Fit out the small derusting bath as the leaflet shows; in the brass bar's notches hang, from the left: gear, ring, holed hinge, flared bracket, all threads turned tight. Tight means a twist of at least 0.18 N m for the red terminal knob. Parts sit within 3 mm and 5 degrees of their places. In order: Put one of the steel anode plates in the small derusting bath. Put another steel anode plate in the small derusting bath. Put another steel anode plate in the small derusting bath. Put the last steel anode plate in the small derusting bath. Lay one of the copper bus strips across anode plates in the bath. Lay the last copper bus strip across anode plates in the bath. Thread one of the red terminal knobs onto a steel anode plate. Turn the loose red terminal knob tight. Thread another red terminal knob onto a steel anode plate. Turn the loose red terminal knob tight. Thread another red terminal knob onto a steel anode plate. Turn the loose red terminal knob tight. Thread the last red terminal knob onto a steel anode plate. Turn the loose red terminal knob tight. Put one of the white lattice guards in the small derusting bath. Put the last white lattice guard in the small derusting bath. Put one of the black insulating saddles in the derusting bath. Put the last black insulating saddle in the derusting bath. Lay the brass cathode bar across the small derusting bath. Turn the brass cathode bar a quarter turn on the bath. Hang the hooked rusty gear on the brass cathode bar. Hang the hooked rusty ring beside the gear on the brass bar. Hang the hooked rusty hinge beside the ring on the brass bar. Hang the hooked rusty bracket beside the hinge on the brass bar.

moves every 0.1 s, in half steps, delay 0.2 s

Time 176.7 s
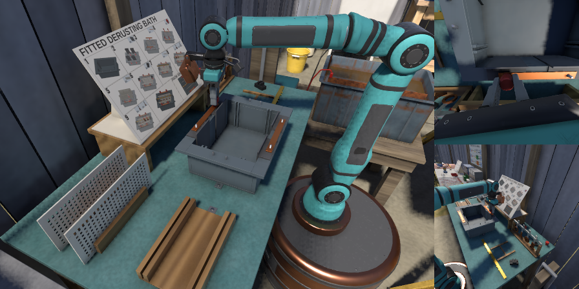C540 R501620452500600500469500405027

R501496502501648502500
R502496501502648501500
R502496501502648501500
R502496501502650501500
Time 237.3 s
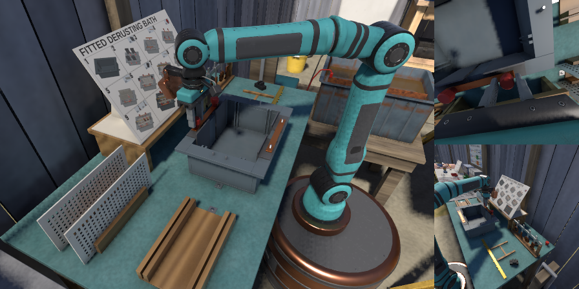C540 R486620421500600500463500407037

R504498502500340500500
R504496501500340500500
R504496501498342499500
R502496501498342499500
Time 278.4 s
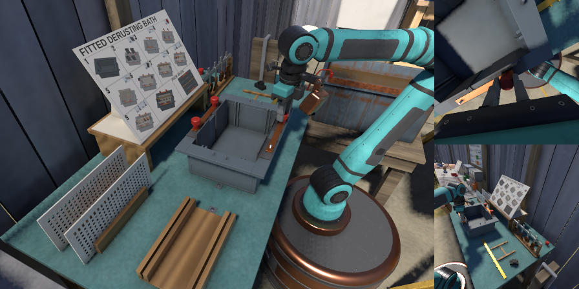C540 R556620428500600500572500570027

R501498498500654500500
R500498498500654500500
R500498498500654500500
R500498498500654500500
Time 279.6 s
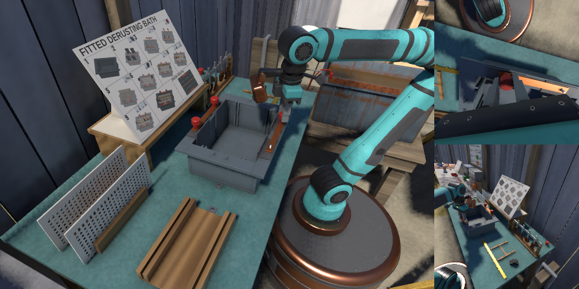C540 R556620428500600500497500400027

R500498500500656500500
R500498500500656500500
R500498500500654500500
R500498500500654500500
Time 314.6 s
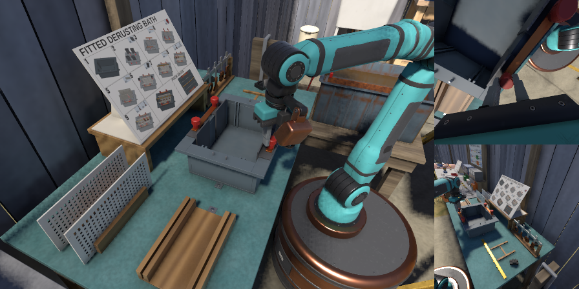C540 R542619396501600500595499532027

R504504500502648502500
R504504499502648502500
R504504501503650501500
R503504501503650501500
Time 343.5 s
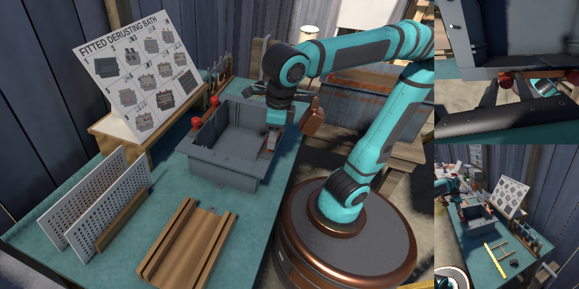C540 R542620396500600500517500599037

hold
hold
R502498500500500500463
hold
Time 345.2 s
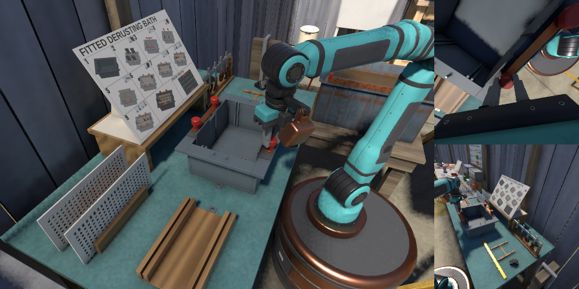C540 R542620396500600500591500542026

R504496500502650500500
R504496499502650500500
R504496501502650499500
R503496501503650501500
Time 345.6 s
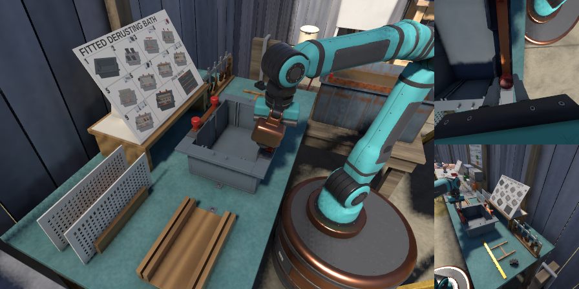C540 R541620396500600500594500466026

R503496500501650501500
R503496500502650501500
R504496500502650501500
R504496501502650500500
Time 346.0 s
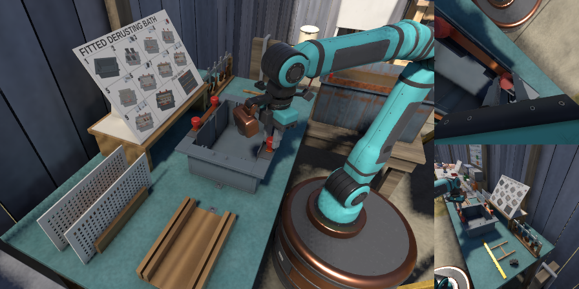C540 R541620396500600500542500409026

R504496500502650500500
R504496499502650500500
R504496499502650499500
R504496500502648499500
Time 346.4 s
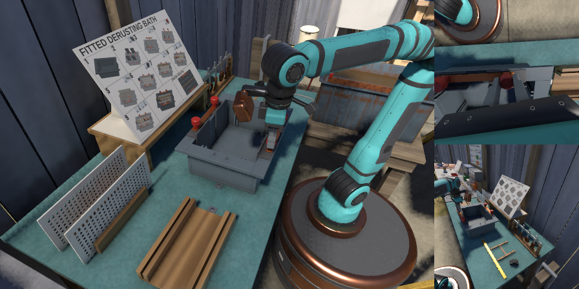C540 R541620396500600499466500406026

R504496499501648499500
R503496500501650498500
R503496499501650498500
R504496499500646498500
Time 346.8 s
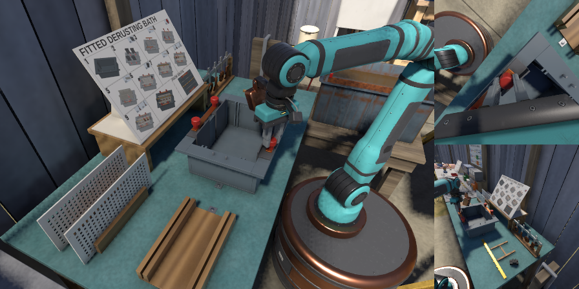C540 R541620396500600500410500457026

R504496498502624498500
R504496499502596498500
R504496499500562500500
R503496501500534500500
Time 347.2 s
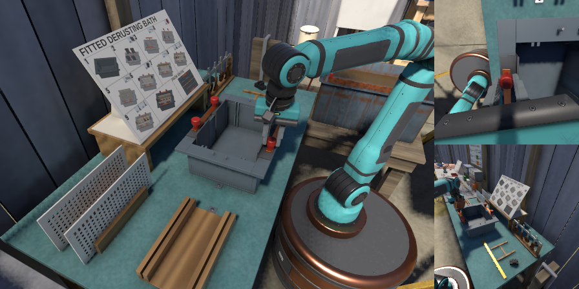C540 R542620396500600500405500530027

hold
hold
hold
hold
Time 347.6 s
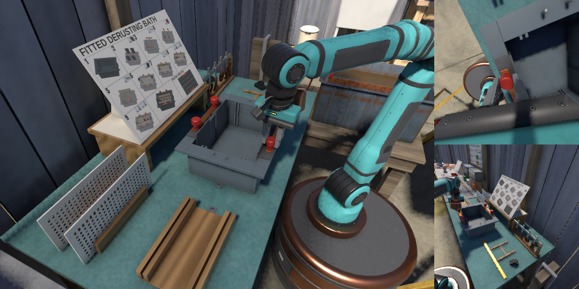C540 R541620396500600500415500553027

R506496501500502500511
hold
hold
R503498501
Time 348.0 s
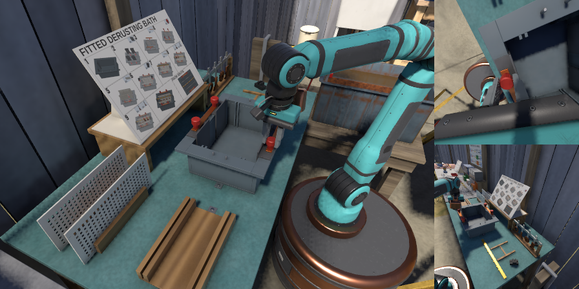C540 R541620396500600500416500554036

hold
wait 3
R502482499
R497462499
R482436498
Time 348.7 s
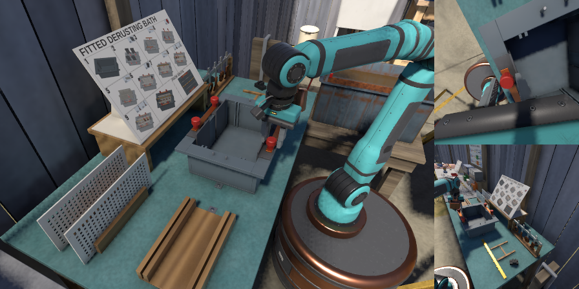C540 R542620396500600500416500554038

R459418496
R430414491
R406420487
R389428484
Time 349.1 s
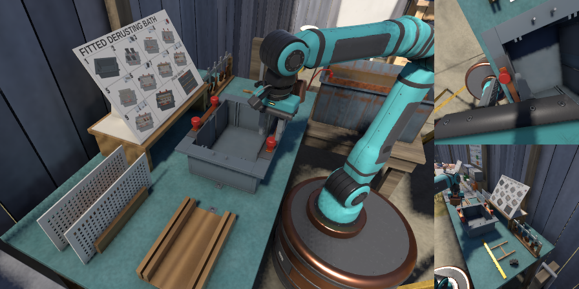C540 R538611395500600500416500554038

R385434484
R403444487
R426456489
R456472495
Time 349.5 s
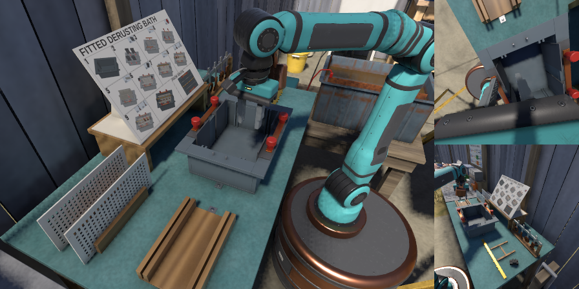C540 R522600393501600500416500554038

hold
hold
hold
hold
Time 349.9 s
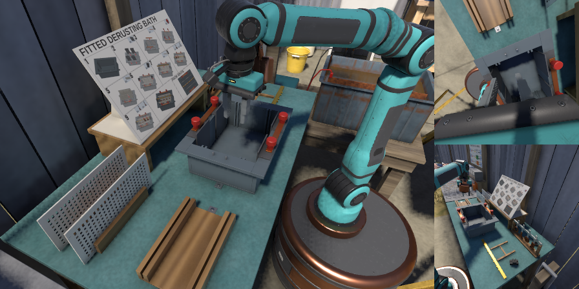C540 R515596392500600500416500554038

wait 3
B500504500
B499514500
B497529500
B495544500
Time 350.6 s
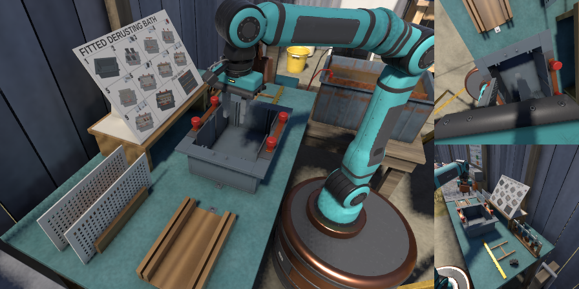C540 R514596392500600500416500554038

R501498494500500500500 B494556500
B493562499
B493562499
R503498501 B494557500
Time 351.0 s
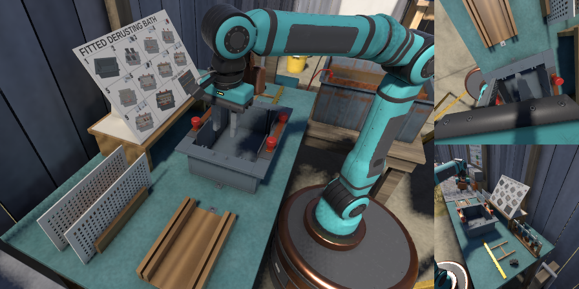C540 R506596375500600500416500554038

B495548500
B496536500
B498520500
hold
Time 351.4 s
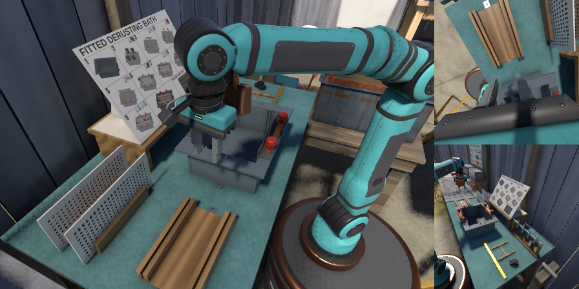C540 R497596355500600500416500555038

hold
hold
hold
hold
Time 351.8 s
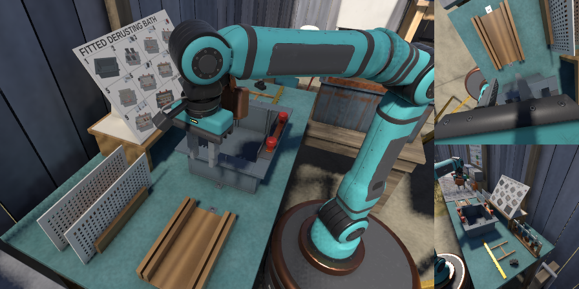C540 R496596353500600500416500555038

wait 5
R491488501
R475480502500498500500
R438492504500494500500
R403514506500492500500
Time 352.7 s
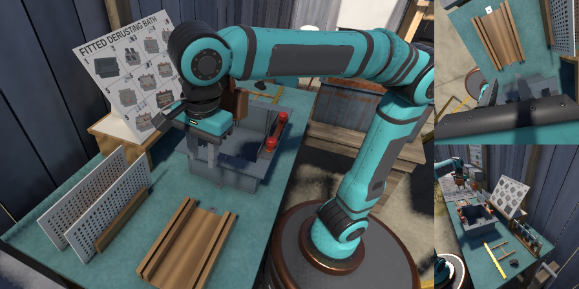C540 R496596352500600500416500555038

R377534508500490500500
R363546507500490500496
R358546509501488502500
R357548510501488502494
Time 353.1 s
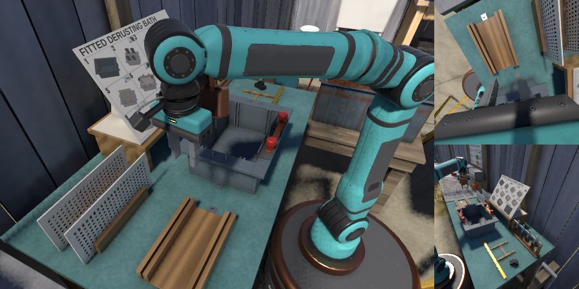C540 R484597353501600500414500552038

R358548509501488502500
R357550509498488501500
R362552509499490503500
R374556508499490503500
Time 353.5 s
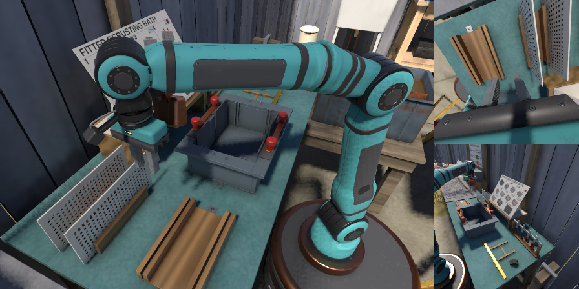C540 R462604354501600500411500546031

R408558507
R444556504
R477540502
hold
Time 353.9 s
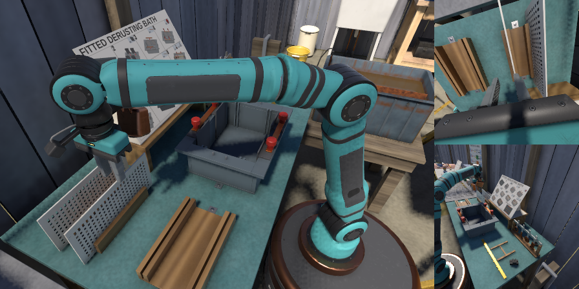C540 R442613355500600500409500542031

hold
R503500501500500500500
hold
hold
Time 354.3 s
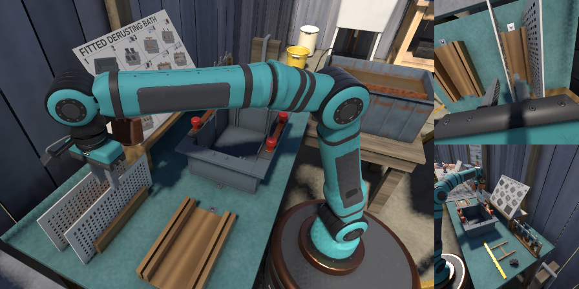C540 R439618355500600500409500541031

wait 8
R503504501
R503516501
R503532501
R501544502
R503542501
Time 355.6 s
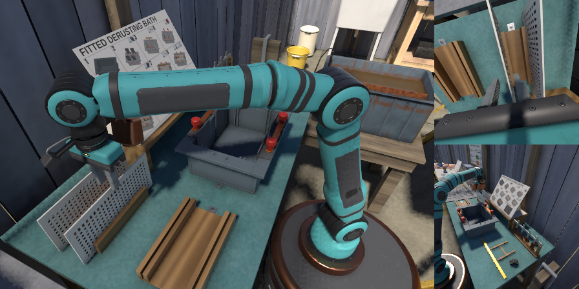C540 R439619355500600500409500541031

R503534501
hold
hold
R503500501
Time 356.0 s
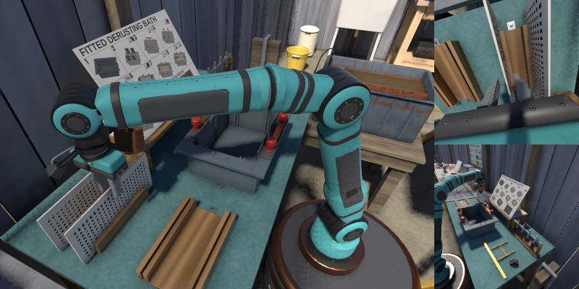C540 R438625355500600500409500541031

hold
R503498501500500500469
hold
hold
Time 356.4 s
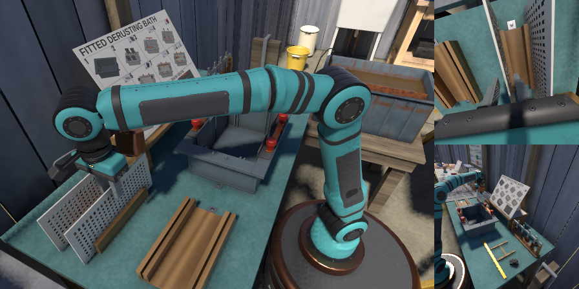C540 R438627355500600500409500541031

hold
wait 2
R503478501
R503456501
R503416501
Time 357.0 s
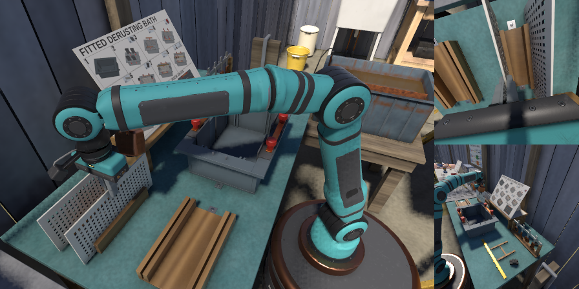C540 R438627356500600500409500541003

R504384500
R505360502
R509350505
R520352520
